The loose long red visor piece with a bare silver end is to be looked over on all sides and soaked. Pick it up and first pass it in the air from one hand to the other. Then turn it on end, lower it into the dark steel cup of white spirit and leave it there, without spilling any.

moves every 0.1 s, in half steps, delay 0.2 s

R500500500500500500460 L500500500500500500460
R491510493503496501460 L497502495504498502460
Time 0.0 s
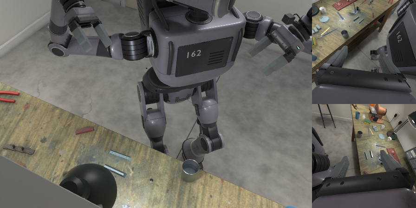C549 R458653443554557438455458421094e410689493 L584659434429567481482509598094e663674476

R478528483507488500460 L490508487511492503460
R462550467512480500500 L482514478519488505460
R449568458516472500500e507522515 L475516471525484506490
R442578453519468500472e506500529 L473518467527480507500
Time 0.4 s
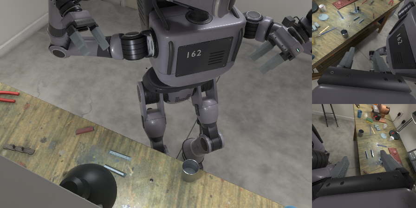C549 R455657440557559444460460417089e411691492 L583660433428567482478503597054e662674475

R439584453519468500500e503474533 L472518465528478509500
R442586453519468500500e498460515 L472520465528480509500
R445588456518468503500e493456497 L472520465528480509500
R448592456518468503500e489442478 L472520465528480509500
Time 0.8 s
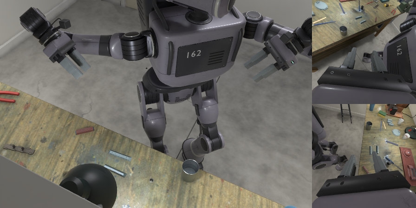C549 R443673431568565466480472406045e412692497 L577664426427567485465483592046e659674471

R450594460520468502500e487440463 L473520467528480509500
R457600463519468500500e490446448 L473520467530480508500
R466604467519468500500e491466435 L472518465528480509500
R479600477517470501500 L470520466528480509500
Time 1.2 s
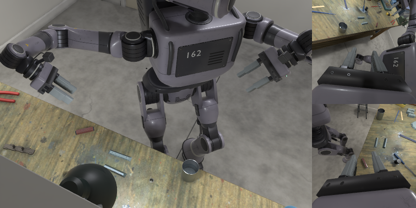C549 R433692422573568492503485401045e410681493 L571668419425565489455462581046e655675466

R495590487515472502500 L470520466528480509500
R505570497511478503500 L474516469526480508500
R511552503508486502500 L477514474523484507500
R510530505505492501500 L482510478519486505500
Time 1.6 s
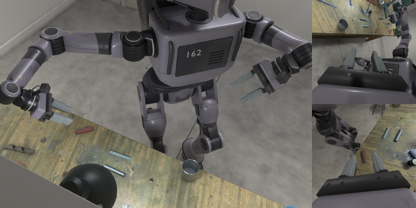C549 R430712418573567516524497403045e408677480 L565672412422563491447444563046e650676462

L486510485514490503500
L492506491508494502500
hold
hold
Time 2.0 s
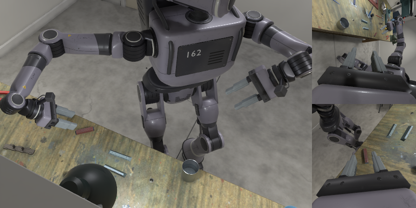C549 R431717419571567522529500404045e408677476 L562674408421561492444434551046e647676459

hold
R508510502
R516524504
R527544507
R531556509
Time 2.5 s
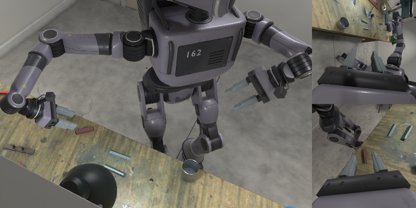C549 R432718419571567521529500404045e408677477 L561674407421561492444434550046e646676459

R526552508
R512538504
R505526501
R503518501e500506500
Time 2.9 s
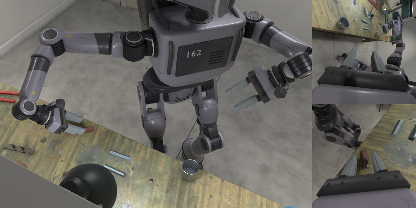C549 R437728420571567522529500404045e408677478 L561674407421561492444434550046e646676459

R500512500e500506500
R500508500e500504500
R500504500e500500500
Re500502500
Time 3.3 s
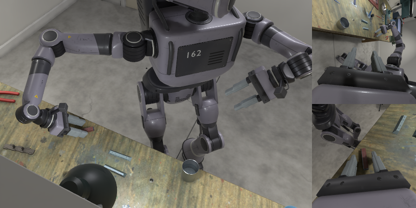C549 R438732420571567522529500404045e408677477 L561674407421561492444434550046e646677459

hold
hold
R500502500500500500460
R500502500500500500460
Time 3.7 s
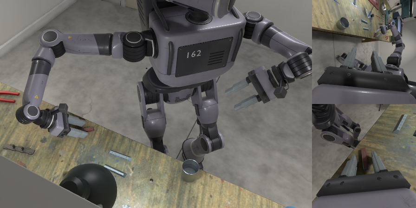C549 R438732420571567522529500404045e408678477 L561674407421561492444434550046e646677459

R500502500500500500460
hold
hold
R500500500500500500477
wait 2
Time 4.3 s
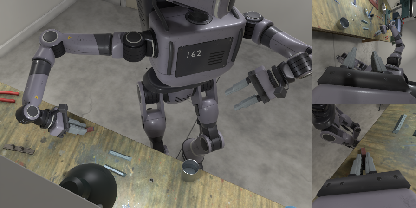C549 R438732420571567521529500404013e408678477 L561674407421561492444434550046e646677459

R500498500 L499500498
R506482499 L492504491507496503500
R516460495502500499500 L485510483515490505500
R538442486509510499500 L477516474523484507500
R562432475517522497500 L472520468527480507500
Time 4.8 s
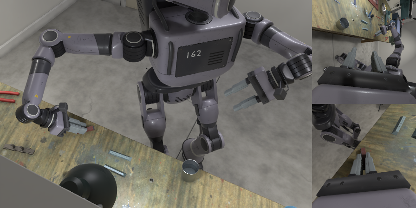C549 R439730420571567521529500404013e408678478 L560675406420560493444432547046e646677459

R579434469521530497500 L468522466530478508500
R587442466523530496500 L467520464531478509500
R591448464525532494500 L467522464531478509500
R591454462525532494500 L467522464531478509500
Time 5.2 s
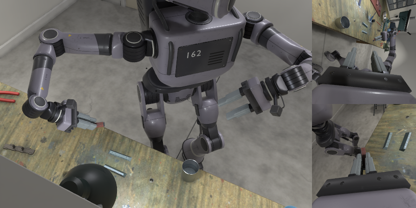C549 R452717415575564518514511402013e408677477 L554679400418557493443421524046e641678455

R592458463523532496500 L466522467531478509500
R596462461523532496500 L466520467531478509500
R596464461523532496500 L466520467530478508500
R595468459523532496500 L464522468530478508500
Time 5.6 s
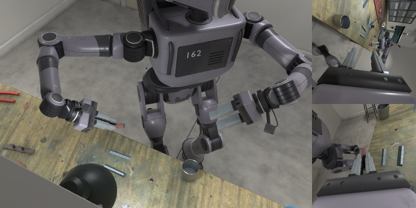C549 R471707407580559511493528404013e409676471 L547683392416553493447415496046e634679452

R595470459523532496500 L464522471531478509500
R596470458522532494500 L464522471531478509500
R595472457523532496500 L467520476527480507500
R593476456523532496500 L469516484522484505500
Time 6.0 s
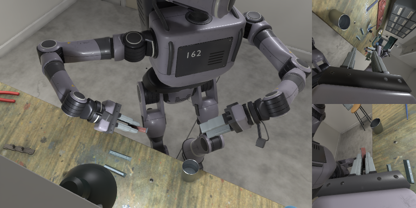C549 R491701399583555503473544414013e410677461 L540688386414550492455416469046e627681449

R584480461520528495500 L475512489517488506500
R570484465517524497500 L484510493512492504500
R552488471512520497500 L490506499505496501500
R538494477508514498500e515498467 L497502499
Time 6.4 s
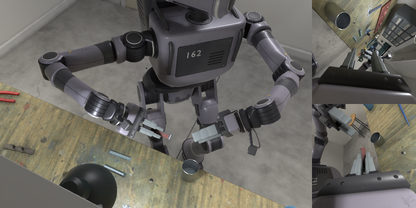C549 R509696391585553494459557429013e415679448 L534691382412547490463421452046e621682447

R521498488504508500500e509496483 L500500500500498500500
Re502498492
hold
R498500501
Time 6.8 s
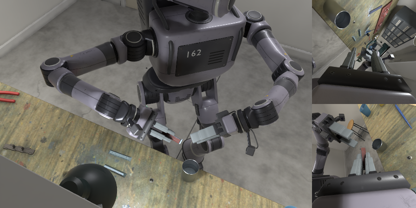C549 R516695387584553489453561436013e419680441 L533691382412547489464421450046e621682447

hold
hold
L491504501
L479510501
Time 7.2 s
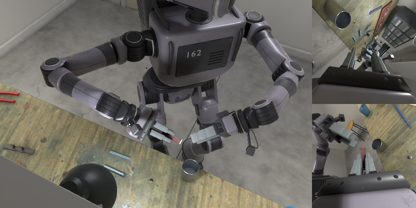C549 R516695387584553489453561436013e419680441 L533691382412547489464421450046e621682447

L462522499501500502500
L451526497
L456524496
L468516498
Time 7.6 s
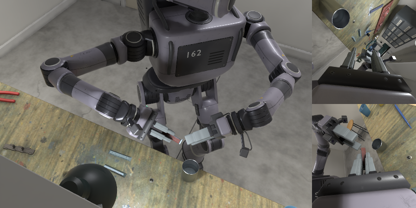C549 R516695387584553489453561436013e419680441 L528694382412546489464421450046e618683446

L483510499
L490506499
hold
hold
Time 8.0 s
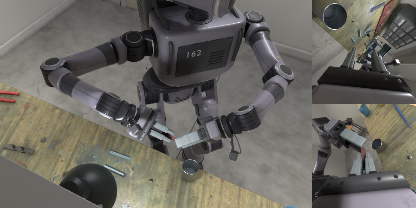C549 R516695387584553489453561436013e419680441 L522697382412546489464421450046e612685445

L500500500
hold
L500500500500500500460
L500500500500500500460
L500500500500500500460
hold
L500500500500500500462
hold
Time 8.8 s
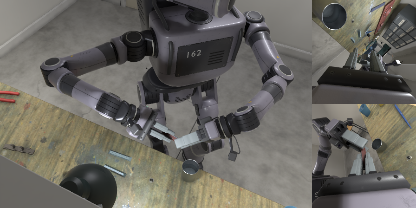C549 R516695387584553489453561436013e419680441 L522698382412546489464421450022e612685445

hold
hold
R500498500499500498534
hold
hold
R500500500500500500500
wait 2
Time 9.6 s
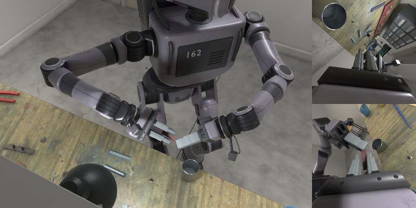C549 R516695387584553489454561436037e419680441 L522698382412547489464421450012e612685445

R493496500 L502498499497502499500
R480488502 L505496497492504495500
R461476505 L509496495483508491500
R443464506 L510496494476512487500
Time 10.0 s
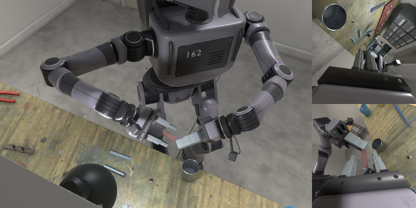C549 R515694387584553489453561436047e418680441 L522698382412547489464421451012e612685445

R436458506 L512496493470514485500
R440462506 L512494493469516484500
R452470506 L514496492469516484500
R465478504 L512494493468516482500
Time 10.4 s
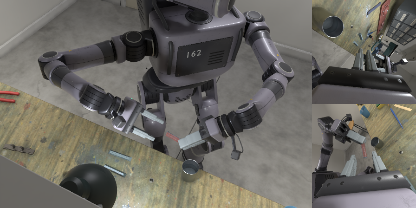C549 R504687388584553489453561436047e415678447 L524697380416553488452417470012e611682445

R479486503 L510492494468514482500
R491494501 L510490497469514484500
L509490499469516484500
L505490501469516484500
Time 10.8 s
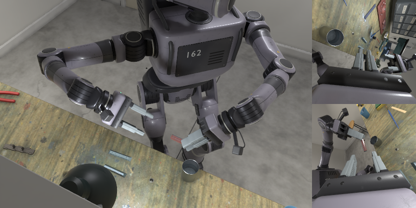C549 R497683389584553489454561436047e413678451 L526695379422560484440420494012e611678445

L502490503469516484500
L501490506469514484500
L500492507469514484500
L498494508466516483500
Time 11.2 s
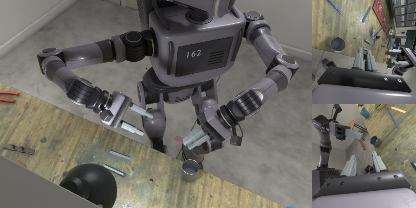C549 R497683389584553489454561436047e413678451 L527693379427565478432430519012e612675445

L496496509469516484500
L495496510469516484500
L496498509469516484500
L496500509469516484500
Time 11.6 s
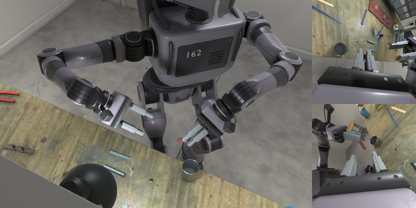C549 R497683389584553490454562436047e413678451 L527692381432568471427445541012e615672446

L496500509469514484500
L496502509468514482500
L496504509468516482500
L498506508469516484500
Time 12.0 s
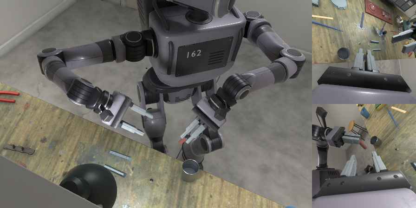C549 R497683389584553490454562436047e413678451 L526692383437568462427466559012e617669447

L500506507472514484500
L500506504476512487500
L499506503479510489500
L501506502484508493500
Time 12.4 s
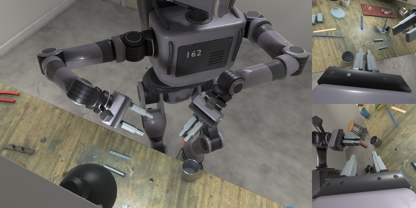C549 R497683389584553490454561436047e413678451 L526693385441566454431489572012e619667447

L501504502490506495500
hold
hold
L508500481
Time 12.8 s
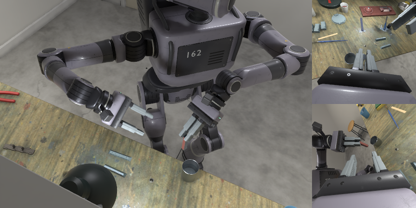C549 R497683389584553490454561436047e413678451 L526694385442564450435500576012e620666448

L520502463
L526516450
L526530450
L516546465
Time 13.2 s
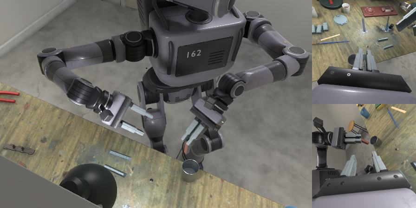C549 R497683389584553489454561436047e413678451 L528695380442565451435500576012e620667448

L508560486
L501564497
L502558499
L500550500
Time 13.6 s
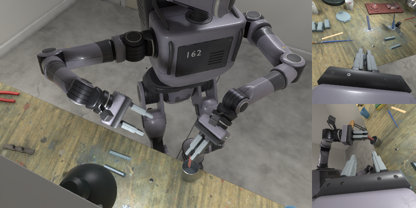C549 R497683389584553489454561436047e413678451 L531705374442564450435500576012e619674447

L501544502
L501532502
L500526500
L500518500
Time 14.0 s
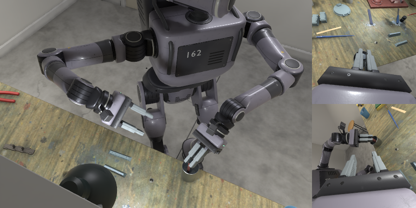C549 R497683389584553490454561436047e414678451 L531715374442564450435500576012e620679446

L500512500
L500506500
hold
hold
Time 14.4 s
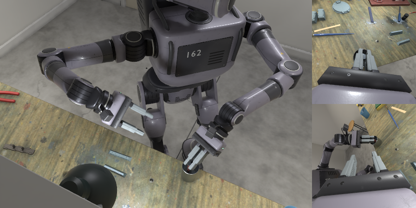C549 R497683389584553489454561436047e413678451 L531718374442564450435500576012e620681447

L500504500500500500512
L500502500
hold
L500502500502500499500
L500500500
L500496500
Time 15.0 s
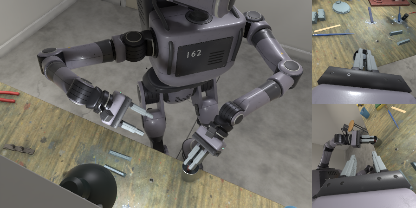C549 R497683389584553490454561436047e413678451 L531718374442564450435500576022e620682447

L503482501
L507466503
L522442517
L537426531
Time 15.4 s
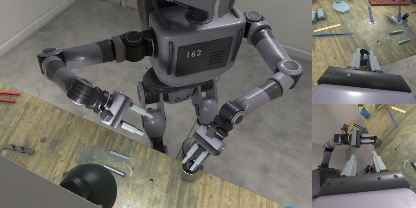C549 R497683389584553490454562436047e414678451 L531717374442565450435500576024e620681447

L548432541
L548452541
L539470535
L530482526
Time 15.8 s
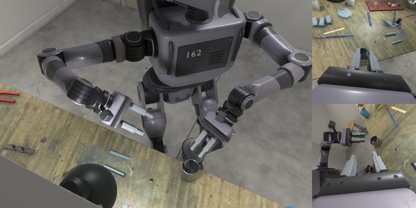C549 R497683389584553490454561436047e414678451 L538704380442564450435500576024e628674449

L516492516
hold
hold
hold
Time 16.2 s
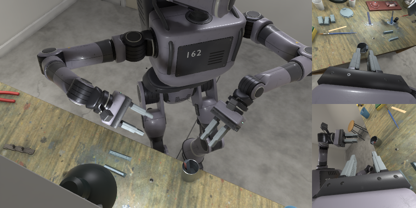C549 R497683389584553490454562436047e413678451 L545699385442564450435500576024e636671453

hold
hold
hold
hold
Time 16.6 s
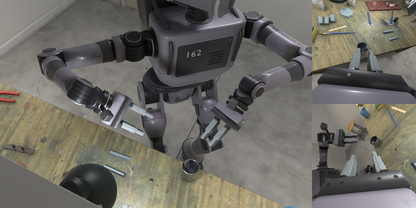C549 R497683389584553490454561436047e413678451 L545699385442564450435500576024e636671453

hold
hold
hold
hold
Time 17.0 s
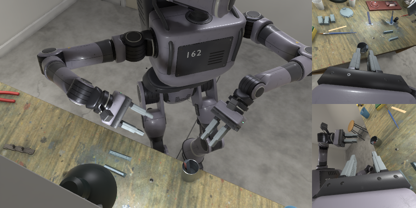C549 R497683389584553490454561436047e413678451 L545699385442565450435500576024e636672453

hold
hold
hold
hold
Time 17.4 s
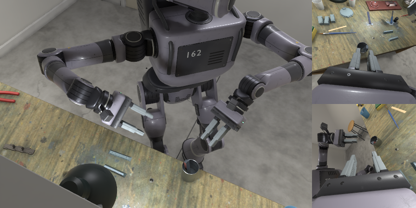C549 R497683389584553490454561436047e413678451 L545699385442565450435500576024e636672453

hold
hold
hold
hold
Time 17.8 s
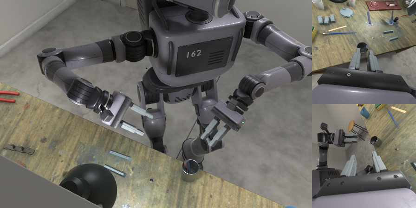C549 R497683389584553490454561436047e413678451 L545699385442565450435500576024e636672453

done
